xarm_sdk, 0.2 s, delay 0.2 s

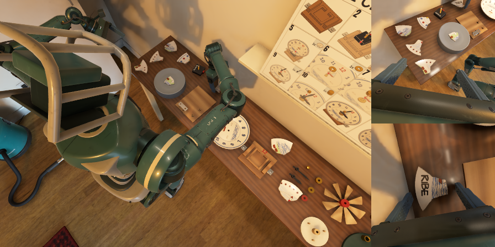R 556 -153 35, -7 -31 -95, -97 23 0, 92. L 410 336 204, 32 -55 -77, -87 -49 -1, 110. Base. Camera 15 -349 906, 28 25 -93, 54 -84 -6
right.set_servo_cartesian([556.0, -153.4, 35.2, 180.0, -18.6, -103.5])
right.set_gripper_position(712)
left.set_servo_cartesian([409.7, 336.1, 203.7, -179.5, -39.6, -61.0])
left.set_gripper_position(850)
base.move(0.0, 0.0, 0.0)

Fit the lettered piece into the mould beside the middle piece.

right.set_servo_cartesian([556.9, -157.7, 19.4, 179.5, -18.5, -103.9])
base.move(-0.1, 0.1, 0.0)
